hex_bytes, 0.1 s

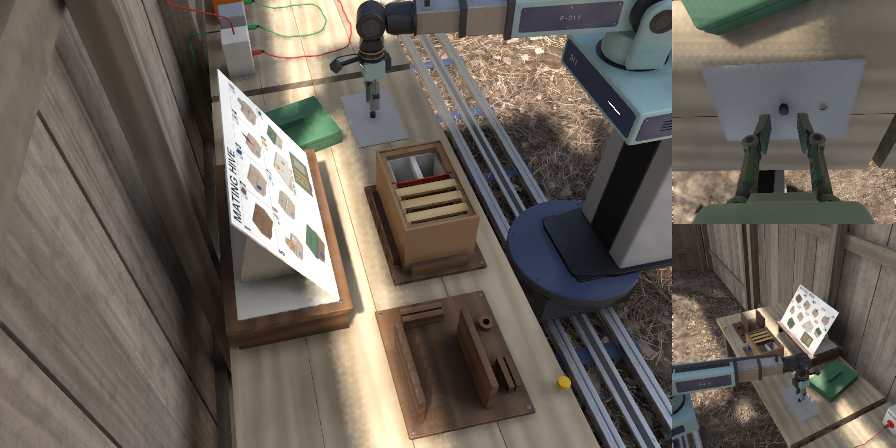R 34 931 1244, 0 100 0, -21 0 98, 34. Camera 987, -5 75 66, 100 7 0

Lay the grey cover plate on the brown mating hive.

800801821800800800A4D
